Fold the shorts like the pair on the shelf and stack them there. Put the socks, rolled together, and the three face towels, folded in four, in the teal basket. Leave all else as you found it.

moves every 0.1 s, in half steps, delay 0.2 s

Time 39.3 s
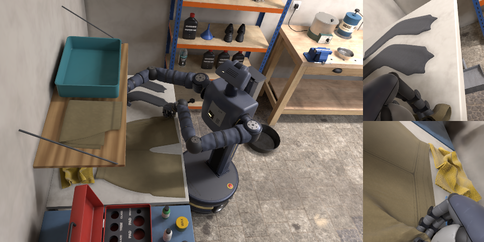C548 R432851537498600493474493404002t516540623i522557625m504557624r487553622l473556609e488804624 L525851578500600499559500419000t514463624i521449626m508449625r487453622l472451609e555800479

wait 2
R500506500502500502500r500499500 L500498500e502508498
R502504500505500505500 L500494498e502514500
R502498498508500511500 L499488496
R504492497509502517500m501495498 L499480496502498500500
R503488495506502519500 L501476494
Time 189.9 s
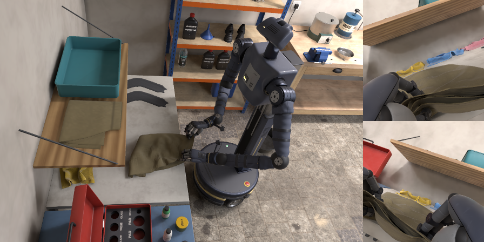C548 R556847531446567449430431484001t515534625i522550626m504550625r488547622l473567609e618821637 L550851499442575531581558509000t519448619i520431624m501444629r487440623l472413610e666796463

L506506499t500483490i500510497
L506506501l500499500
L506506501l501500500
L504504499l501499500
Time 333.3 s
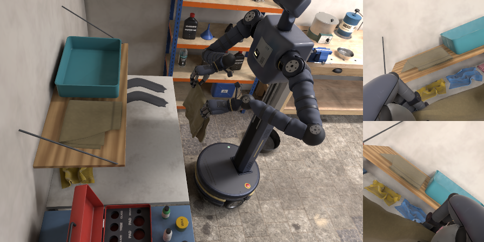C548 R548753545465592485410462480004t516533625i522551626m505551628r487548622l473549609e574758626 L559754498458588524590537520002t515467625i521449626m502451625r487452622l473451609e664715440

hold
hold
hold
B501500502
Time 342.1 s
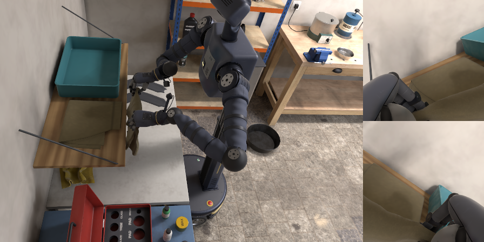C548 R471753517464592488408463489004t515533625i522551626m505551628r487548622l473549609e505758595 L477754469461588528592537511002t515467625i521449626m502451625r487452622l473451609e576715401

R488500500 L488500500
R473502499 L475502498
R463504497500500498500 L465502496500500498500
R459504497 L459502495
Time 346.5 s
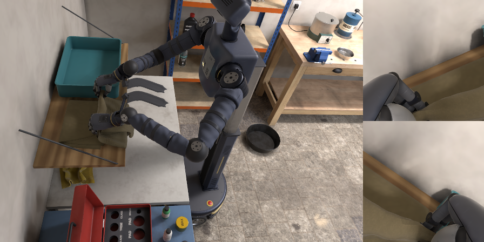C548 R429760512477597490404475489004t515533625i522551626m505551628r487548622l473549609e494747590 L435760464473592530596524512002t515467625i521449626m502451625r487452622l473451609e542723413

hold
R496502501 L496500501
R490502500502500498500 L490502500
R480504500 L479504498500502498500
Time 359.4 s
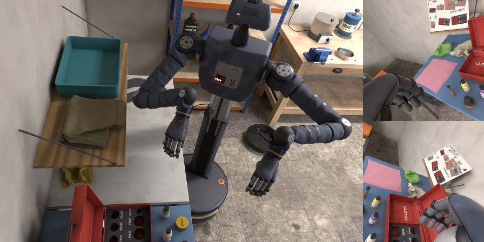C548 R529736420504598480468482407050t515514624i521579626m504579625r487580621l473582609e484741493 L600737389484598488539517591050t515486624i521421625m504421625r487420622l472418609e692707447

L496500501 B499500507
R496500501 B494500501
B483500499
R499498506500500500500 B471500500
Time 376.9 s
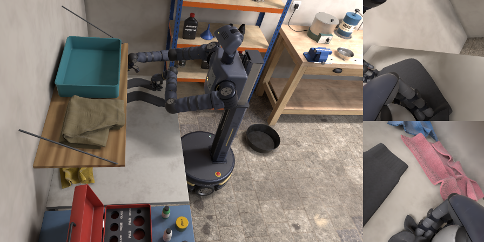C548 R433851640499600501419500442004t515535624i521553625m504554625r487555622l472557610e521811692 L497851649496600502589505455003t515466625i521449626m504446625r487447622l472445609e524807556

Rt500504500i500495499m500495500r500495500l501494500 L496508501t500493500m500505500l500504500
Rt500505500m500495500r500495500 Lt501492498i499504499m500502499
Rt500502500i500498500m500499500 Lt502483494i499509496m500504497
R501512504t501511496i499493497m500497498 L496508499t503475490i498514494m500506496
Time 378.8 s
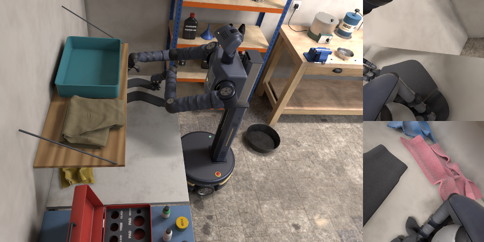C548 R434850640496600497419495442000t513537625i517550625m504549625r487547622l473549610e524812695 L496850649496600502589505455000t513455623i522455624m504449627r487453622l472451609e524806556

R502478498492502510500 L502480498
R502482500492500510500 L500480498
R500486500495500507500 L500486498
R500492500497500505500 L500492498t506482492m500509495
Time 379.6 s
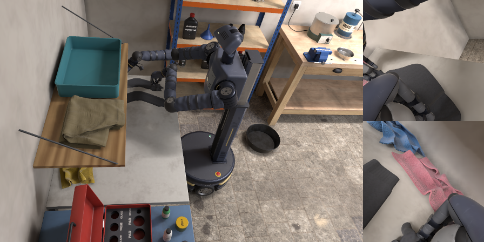C548 R434845639487599490420483443000t513537625i517550625m504549625r487547622l473549610e527814699 L496844648496600502589505455000t511453623i521454624m503449627r487452622l472450609e523804555

L502500500t506486494i499507497m501507496l500498500
Lt504491496i500504498m500506497
Lt503496499i500501500m500504498
Lt503506500i501493502m500496499r500493501l499493501
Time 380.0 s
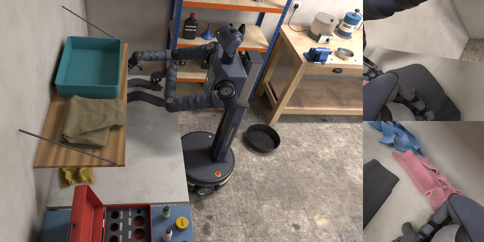C548 R434845639487599490420483443000t513537625i517550625m504549625r487547622l473549610e527814699 L497844648496600502589505455000t512452622i521453624m503447627r487449622l472447609e523804555

L498502502t502522502i502479503m499479502r500482501l498484502
L498502502500498498500t502533501i502473502m499477501r500477500l500475500
L498502502t501529502i501477501m500479500r500478499l500481500
L499502504500498498500i499484499m501489498
L499504504499498496500t501506500l501494499
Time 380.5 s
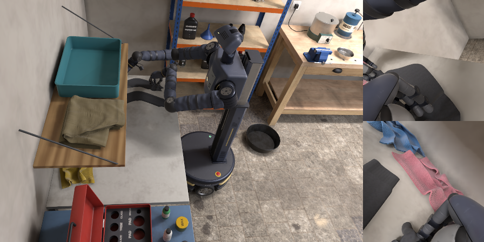C548 R434845639487599490420483443000t513537625i517550625m504549625r487547622l473549610e527814699 L496845649496600502590504456031t514476624i523431627m502428628r487430623l471428611e523804556

L498504502499496496500i499496499
L498502502l501497499
L498502502498498498500t501500500i499501499m500500499
L498502502498498498500
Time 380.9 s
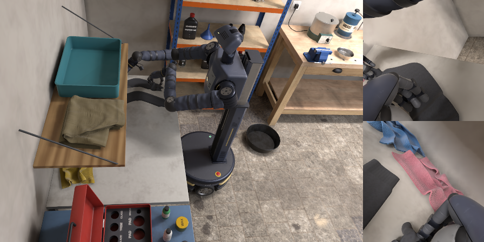C548 R434845639487599490420483443000t513537625i517550625m504549625r487547622l473549610e527814699 L496846649499600501591502458051t514486624i522420626m504420626r487420622l472419609e524804557

L498502502500498498500
L500502502
hold
hold
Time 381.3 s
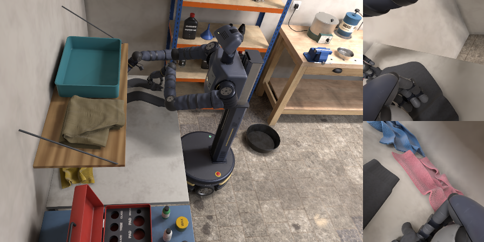C548 R434845639487599490420483443000t513537625i517550625m504549625r487547622l473549610e527814699 L496846650500600500591500459050t515486624i521421625m504420625r487420622l472418609e524804558

hold
R500498500
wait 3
L500502500
L500504500
L500508500
L500512500
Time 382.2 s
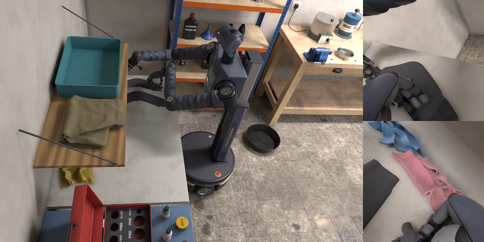C548 R434845639487599490420483443000t513537625i517550625m504549625r487547622l473549610e527814699 L496846650500600501591500459050t515486624i521421625m504420625r487420622l472418609e524805558

L500514500498500500500
L500514498
L500510500
L500506500
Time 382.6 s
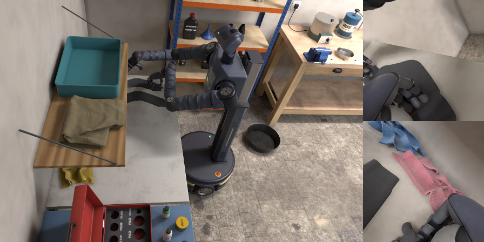C548 R434845639487599490420483443000t513537625i517550625m504549625r487547622l473549610e527814699 L496849650500600500591500459050t515486624i521421625m504420625r487420622l472418609e524806559

L500502500
hold
hold
L502502500
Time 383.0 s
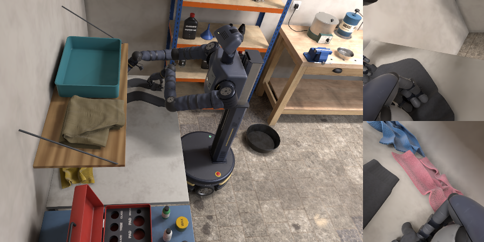C548 R434845639487599490420483443000t513537625i517550625m504549625r487547622l473549610e527814699 L496850650500600500591500459050t515486624i521421625m504420625r487420622l472418609e525806559

L502504500
L500506500
L500508500
L500508500
L500508500
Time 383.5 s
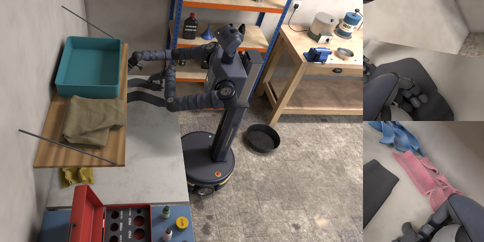C548 R434845639487599490420483443000t513537625i517550625m504549625r487547622l473549610e527814699 L496851650500600500591500459050t515486624i521421625m504420625r487420622l472418609e525807559

L500510498500500498500t500499501m501500501
Li500499501
hold
hold
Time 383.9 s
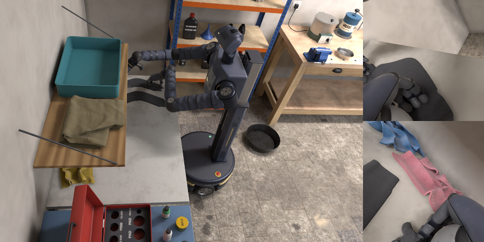C548 R434845639487599490420483443000t513537625i517550625m504549625r487547622l473549610e527814699 L496851650500600500591500459050t515486624i521421625m504421625r487420622l472418609e525807558

hold
L500510500t500491500i500509500m500508500r500509500l500509500
L498510500t500488500i500513500m500512500r500512500l500512500
L494510501t500488500i500513500m500512500r500512500l500512500
L494510501t501488500i500507500m500511500r500506500l500505500
L494510501t501495500i500507500m500505500r500506500l500505500
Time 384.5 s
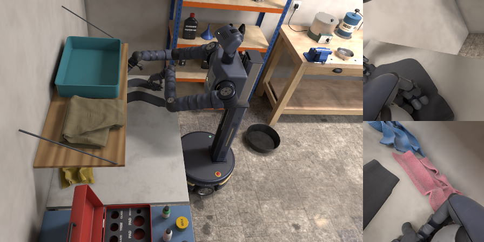C548 R434845639487599490420483443000t513537625i517550625m504549625r487547622l473549610e527814699 L495851650500600500591501459035t514479625i521429626m504429625r487430622l472428609e525807559

L496508501t501494500m500504500l500504500
L494510501t501491497i500507498m500502499r500508500l500509500
L494510501t502482495i500511497m500505499r500507500l501508500
L494508501t502483494i500510497m500505498r500506500
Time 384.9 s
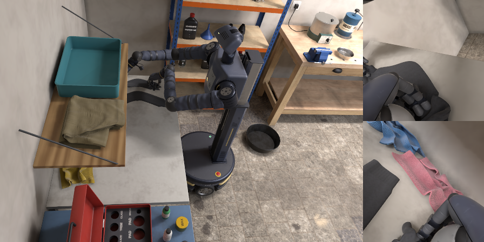C548 R434845639487599490420483443000t513537625i517550625m504549625r487547622l473549610e527814699 L494851651500600500591500459020t515472625i521437626m504437625r487437622l472434609e525807560

L496506501t501490497i500506498m500503499
L496508501t500497499i499502499m500501500r500502500l500502500
L494508501t500500501i499501500m500500501
L494508501t500502501i500499501m500499501
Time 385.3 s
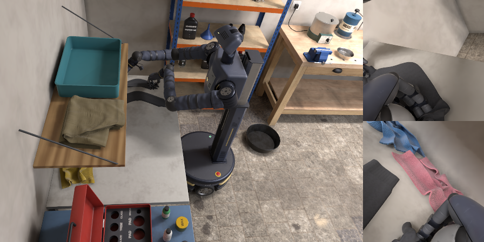C548 R434845639487599490420483443000t513537625i517550625m504549625r487547622l473549610e527814699 L493852651500600500591500459003t516461622i521443624m504441624r487443622l473441609e525806560

Lt500502501r500501500
Lr500502500l500501500
Lt500502501
Ll500501500
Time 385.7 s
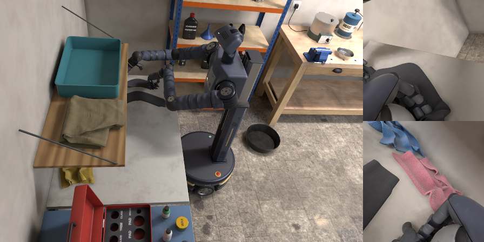C548 R434845639487599490420483443000t513537625i517550625m504549625r487547622l473549610e527814699 L492851652500600500591500459005t515463623i521444624m504442624r487445622l472443609e525806561

Lt500502501i500498501
Lt500503501
Lm500499501
L498510498t500498499i500501500m500501500l500501500
L496510499t501490497i500505499m500503500
L494510501t502482493i499509497m500505499
Lt502481493
L498510498i499509497m500504499r500501500l500501500
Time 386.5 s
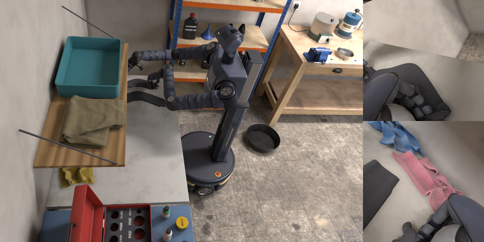C548 R434845639487599490420483443000t513537625i517550625m504549625r487547622l473549610e527814699 L492851652500600500591500459003t515462623i521446624m504444624r487446622l472445609e525806561

Lt503481493
Lm500504498r500502500l500501500
Lt503480492i500510496m500505498l500501500
Lr500502500l500501500
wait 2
L502504498
R498500500500500502500 L506498497
R498496498 L511484494i499511496l500501500
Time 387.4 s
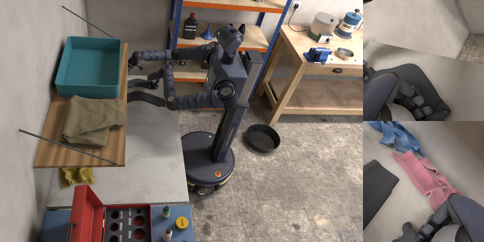C548 R434845639487599490420483443000t513537625i517550625m504549625r487547622l473549610e527814699 L491851652500600500591500459002t515462623i521445624m504445624r487449622l472446609e525806561

R497490496498500502500 L514468489
R499486492497500505500 L514462487e485470486
R500484490497500505500 L511464484e481458483
R504480487495500507500 L506464479e484464479
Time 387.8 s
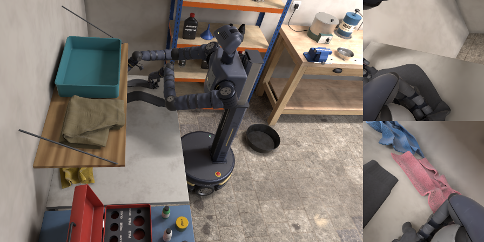C548 R434844639485598489420481443000t513537625i517550625m504549625r487547622l473549610e527814699 L494847650500600500591500459001t515461623i520444625m504445624r487449622l472447609e523803559

R504474479494500509500 L504464475e489476475
R505474473494500511500 L503468469e490474469
R506478466494500509500 L504476465e492478465
R505488462495500505500 L503488463e496488464
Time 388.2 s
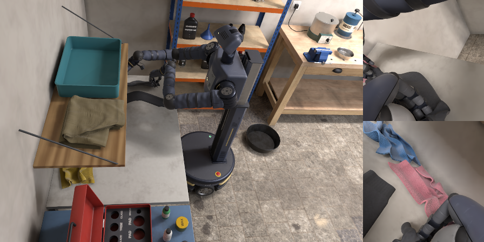C548 R434839635479597485421475444000t513537625i517550625m504549625r487547622l473549610e528814699 L495839646500600500591500459001t515461623i520444625m504445624r487449622l472447609e521797553

R505498460 L505496462
R503500461 L505500460
R504500457 L504502457
R506500456 L504502457
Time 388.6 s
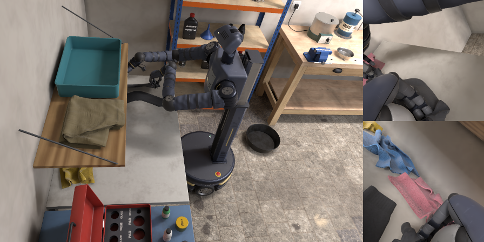C548 R435837627476596483422471444000t513537625i517550625m504549625r487547622l473549610e527816696 L496837638500600500591500459001t515461623i520444625m504445624r487449622l472447609e520796545

R506502456 L506502456
R505504459 L505504460
R503506461502500500500 L505508462
R504512465505500495500 L504514465
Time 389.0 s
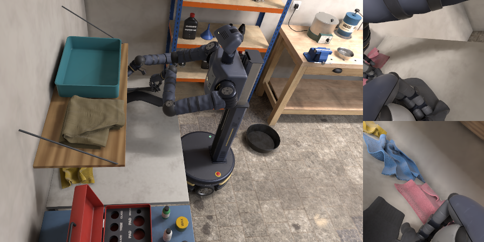C548 R436837618476596483422471444000t513537625i517550625m504549625r487547622l473549610e525817690 L497837628500600500591500459001t515461623i520444625m504445624r487449622l472447609e521797536

R502518467506500491500 L504522467e508504466
R502528467508500488500 L505530469
R501530471510500486500 L503532473
R500524480508500488500 L502526479
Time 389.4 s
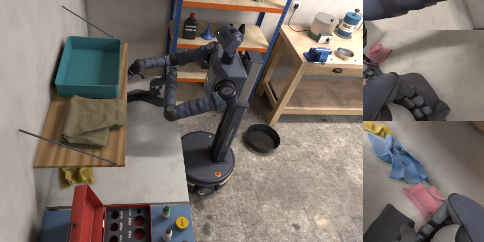C548 R437840611481597486421476443000t513537625i517550625m504549625r487547622l473549610e522817683 L498841621500600500591500459001t515461623i520444625m504445624r487449622l472447609e523798529

R501516486507500493500 L502516487
L501508496
hold
hold
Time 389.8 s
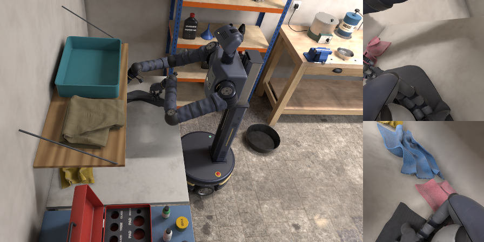C548 R437845606488599492420485442000t513537625i517550625m504549625r487547622l473549610e519816678 L498846617500600500591500459001t515461623i520444625m504445624r487449622l472447609e525800526

hold
hold
R500500500
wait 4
R500500500
hold
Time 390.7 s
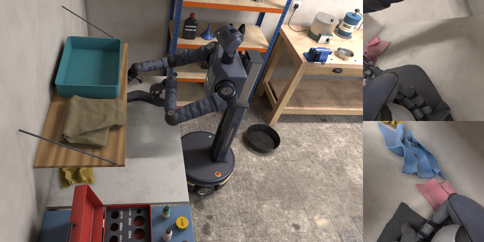C548 R437845607488599492420485442000t513537625i517550625m504549625r487547622l473549610e520816679 L498846617500600500591500459001t515461623i520444625m504445624r487449622l472447609e525800526

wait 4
R500502498502500498500 L502502498
R500506498503500495500 L502504498
R499510494504500491500 L501508496
R499514492506500489500 L501512494
R498516490508498488500 L503514491
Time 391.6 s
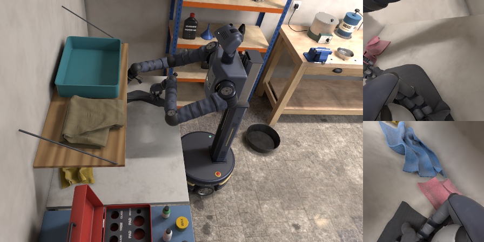C548 R437847606491599494419489442000t513537625i517550625m504549625r487547622l473549610e519815677 L499847617500600500591500459001t515461623i520444625m504445624r487449622l472447609e525801525

R499516492508500488500 L503514493
R501512494506500491500 L501510496
R499506496503500495500 L502506498
R500502498
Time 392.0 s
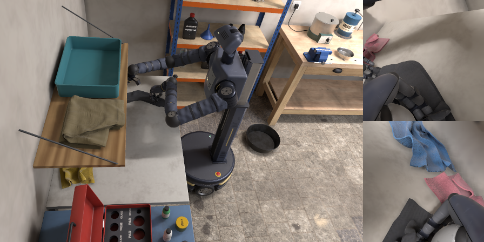C548 R437850605500600499419499442000t513537625i517550625m504549625r487547622l473549610e516813672 L499850615500600500591500459001t515461623i520444625m504445624r487449622l472447609e526802524

hold
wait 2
R498502498 L502500498
R495502497t504518493i503493497m500501498r499506501l498505501 L506500497t502488496i500506498m500500499r500495501l499495501
R495500495t503497499i503510501m500513500r499518502l497515502 L508500497t501508500i501490500m500487501r499482501l498486502
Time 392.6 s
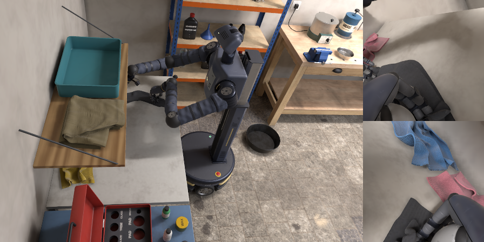C548 R437850605500600500419500442000t513537625i517550625m504549625r487547622l473549610e516813671 L499850615500600500591500459001t515461623i520444625m504445624r487449622l472447609e527802524

R495500495t502478500i503526501m500532502r498531500l499529501 L508500497t500524501i501477500m500476501r499472500l500472500
R495500495t501472500i501527500m500527500r499529499l501526499 L508500497t500529501i500478500r501477499l501476499
R493500495t500476500i500524499m500517500r501518498 L506500497i500481500m500485500r501488499
R493500497t500489500i500513499m500509499r502508499l502509498 L506500497t500510500i500492500r501493499l501492499
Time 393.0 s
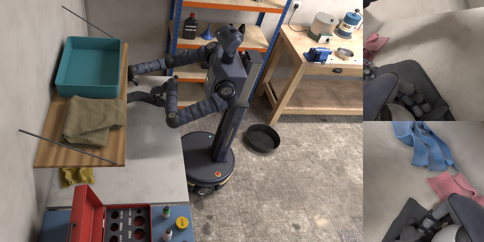C548 R436850604500600500419500442024t515528625i521565626m504569627r486569623l470570612e515812670 L500850615500600500591500459029t515473624i521430625m504428625r486428623l471428611e527803523

R495498497t500497500i500505500m500504500l501505499 L506500497
R495498495i500501500 L508500497
R495500495t500501500l500502500 L508500497
R493500497l500501500 L508500497t500499500
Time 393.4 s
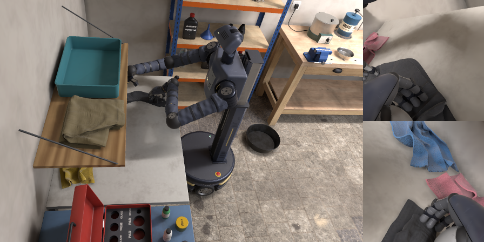C548 R435850603500600500419500442056t515511624i521582626m504582625r487582622l473583609e515811668 L502850614500600500591500459055t515489624i521418625m504418625r487418622l472416609e527803522

R493500497 L506500499
R495500495 L506500499
R495500495 L506500497
R495500497 L508500497
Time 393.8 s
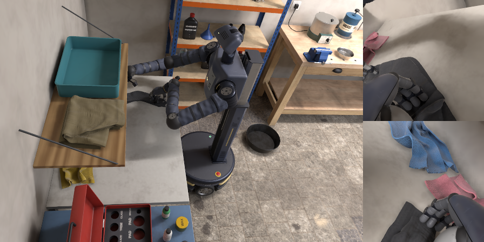C548 R434850602500600500419500442055t515512624i521582625m504582625r487582622l473584609e514811666 L503850613500600500591500459055t515488624i521418625m504418625r487417622l472415609e528803522

R495500497 L508500497
R495500497 L508500497
R495498497 L506500497
R495498497
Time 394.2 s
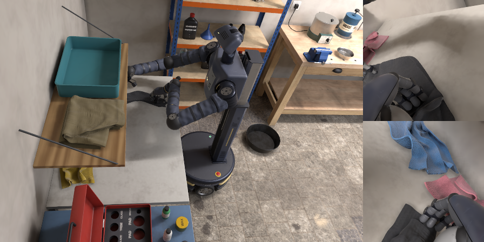C548 R432850601500600500419500442055t515512624i521582625m504582625r487582622l473584609e514810665 L505850613500600500591500459055t515488624i521418625m504418625r487417622l472415609e528804521

L502500500
hold
hold
hold
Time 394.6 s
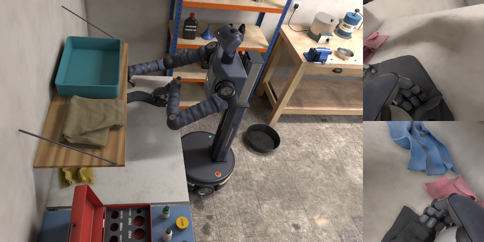C548 R432850601500600500419500442055t515512624i521582625m504582625r487582622l473584609e513810664 L505850612500600500591500459055t515488624i521418625m504418625r487417622l472415609e528804521

R502496502499500504500
R507488503494502509500
R512478508487502519500
R517470515482504526500
R520468521482504524500
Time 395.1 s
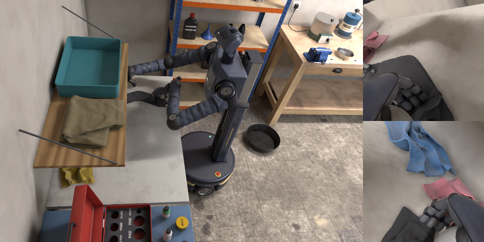C548 R432848601495600496419494442055t515512624i521582625m504582625r487582622l473584609e516813669 L505850612500600500591500459055t515488624i521418625m504418625r487417622l472415609e528804521

R523472524487504519500
R523476528494504509500e519510549
R525478536498506502500
R525478548500508500500
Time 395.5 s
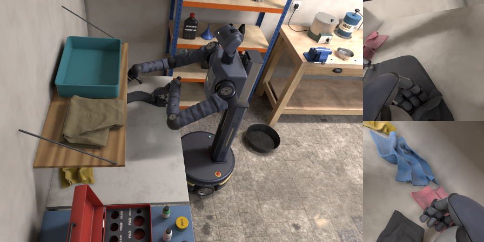C548 R437841606479597486419474447055t515512624i521582625m504582625r487582622l473584609e522818681 L505850612500600500591500459055t515488624i521418625m504418625r487417622l472415609e528804521

R529480560500508500500
R531482572500508498500
R533482579500508498500
R538484585500508500500
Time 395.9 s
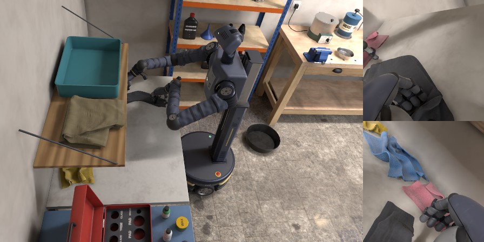C548 R442837616477597487417474451055t515512624i521582625m504582625r487582622l473584609e527819693 L505850612500600500591500459055t515488624i521418625m504418625r487417622l472415609e528804521

R540484588500510500500
R541486590502510498500
R541488590502508498500
R540490588500508500500
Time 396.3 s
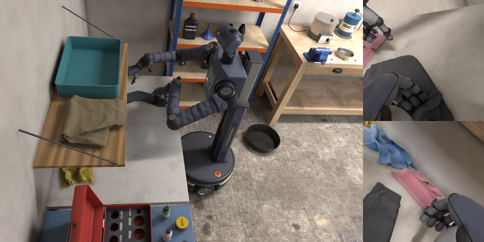C548 R450834635477597489413474457055t515512624i521582625m504582625r487582622l473584609e537817708 L505850612500600500591500459055t515488624i521418625m504418625r487417622l472415609e528804521

R542492586500510500500
R543496580500508498500
R544498575500508498500
R545500571502508498500
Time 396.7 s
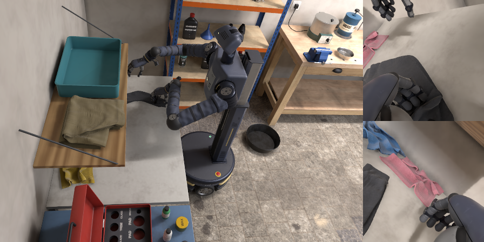C548 R459832654476597490411474463055t515512624i521582625m504582625r487582622l473584609e550811723 L505850612500600500591500459055t515488624i521418625m504418625r487417622l472415609e528804521

R547500569502508498500e563436556
R547500569501508496500
R549498568501508496500
R552500566501506494500
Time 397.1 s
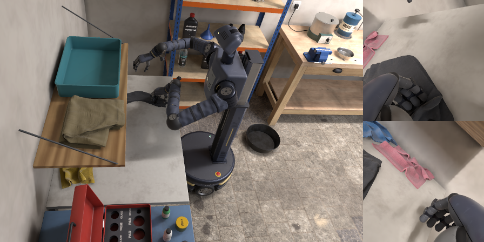C548 R469832669477597492408475468055t515512624i521582625m504582625r487582622l473584609e564798735 L505850612500600500591500459055t515488624i521418625m504418625r487417622l472415609e528804521

R552500564503506493500
R552498562503506491500
R556498561503506491500
R558500563502506489500
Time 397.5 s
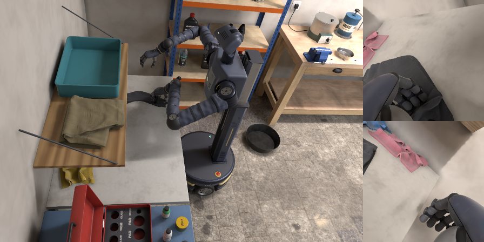C548 R480832683480598494406480472055t515512624i521582625m504582625r487582622l473584609e574768742 L505850613500600500591500459055t515488624i521418625m504418625r487417622l472415609e528804521

R558498565502508489500
R560498564502508489500
R559500558503506491500
R544500543503504491500
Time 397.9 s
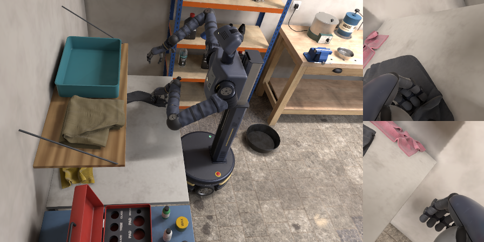C548 R492832697487599497404487477055t515512624i521582625m504582625r487582622l473584609e582743737 L505850612500600500591500459055t515488624i521418625m504418625r487417622l472415609e528804521

R527500526
R512500512
hold
R500500502
